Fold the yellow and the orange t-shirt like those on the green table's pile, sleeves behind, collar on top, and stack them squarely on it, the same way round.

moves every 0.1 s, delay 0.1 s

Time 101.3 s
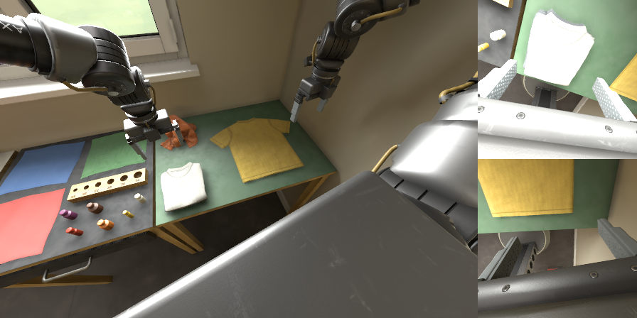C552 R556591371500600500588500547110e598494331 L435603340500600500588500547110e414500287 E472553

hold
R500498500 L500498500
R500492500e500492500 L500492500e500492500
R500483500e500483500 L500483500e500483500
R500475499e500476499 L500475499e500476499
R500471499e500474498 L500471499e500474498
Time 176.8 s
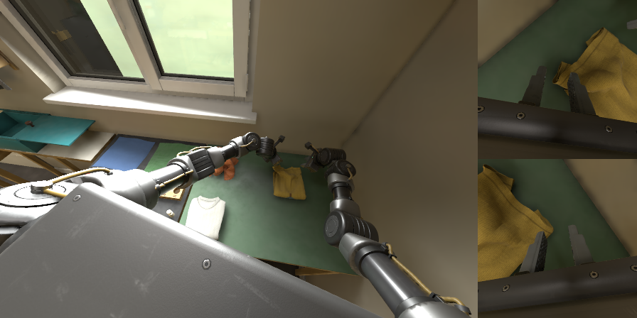C552 R584677382488586549557466575032e572621281 L548677387544583534548510413032e460615334 E522553

R497500487 L497499487 B513500506
R498500484 L498500485500501500500 B513500506
R498500483500501500500 L499500484 B514500506
R499501481 L499500483500501500500 B516500506
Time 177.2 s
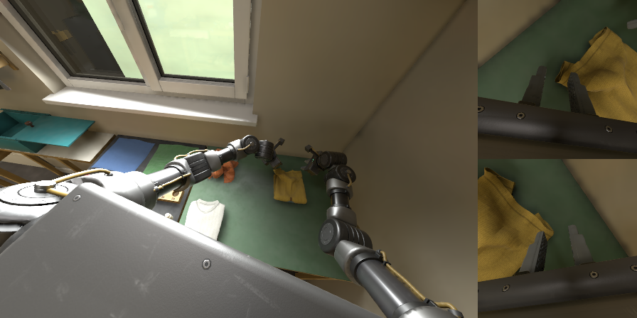C552 R583677377488586549557466575032e569626276 L547677382544583534548510413032e457618331 E522553

R499500481500501501500 L499500482500501500500 B516500507
R499500481500501501500 L499501482 B516500507
R499500482500501500500 L500500483500501500500 B515500506
R500500481500501500500 L501500482500502500500 B515500505
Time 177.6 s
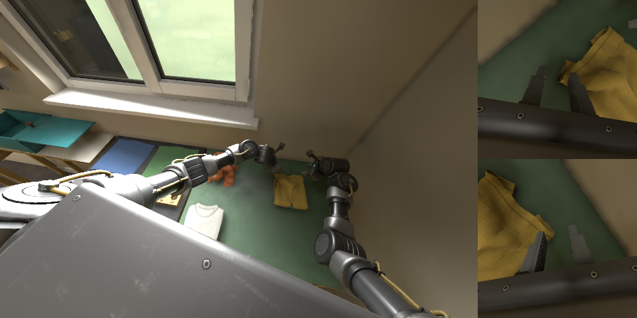C552 R583677369488586549558466574032e565631270 L547677375544583533547510412032e454621329 E522553

R501500482500501500500 L501500483 B513500505
R501500484500501500500 L502499485 B512500504
R500500487500501500500 L501500488500501500500 B510500503
R501500488 L502500490 B509500502
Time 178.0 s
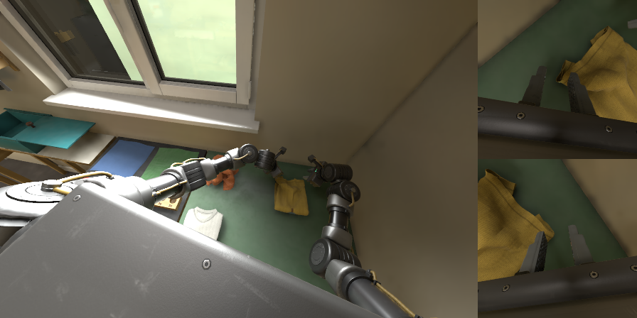C552 R583677362489586549559466573032e562635264 L547677369545583533545510411032e452624326 E522553

R501500491500501500500 L501500492500501500500 B506500502
R502500494 L502499494 B504500501
R502500496500501500500
R502500497 L502499498
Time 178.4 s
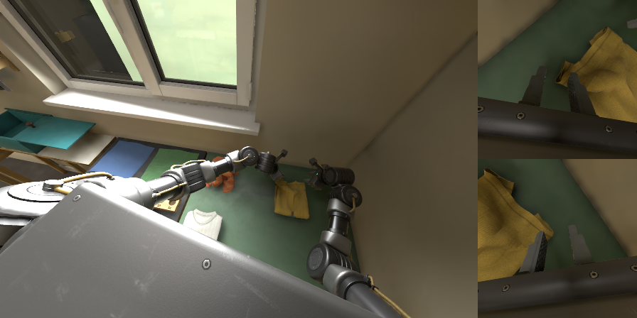C552 R584678359489586549560466572032e561636261 L548677365545583532544510411032e452625325 E522553

R502499497 L502500499500501500500
L502500499
R501500500 L501500500
hold
